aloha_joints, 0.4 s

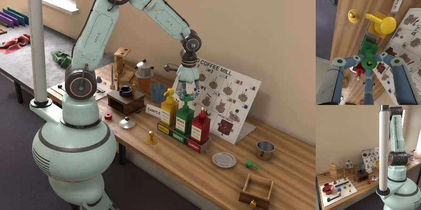R joints 35 14 115 5 47 -32, 343 -240 220, 0 1 -100, 99 -11 0, 29, tips 0 -20 146, 20 12 146, -21 13 146. Torso joints 309. Base. Camera -754 -1075 1036, 63 57 -53, 68 -73 3
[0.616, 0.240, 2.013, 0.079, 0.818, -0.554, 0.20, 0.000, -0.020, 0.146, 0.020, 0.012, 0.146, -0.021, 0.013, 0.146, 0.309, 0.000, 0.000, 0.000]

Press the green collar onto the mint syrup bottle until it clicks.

[0.612, 0.295, 2.044, 0.086, 0.731, -0.560, 0.10, 0.000, 0.007, 0.131, -0.013, -0.009, 0.121, 0.014, -0.006, 0.121, 0.309, 0.000, 0.000, 0.000]
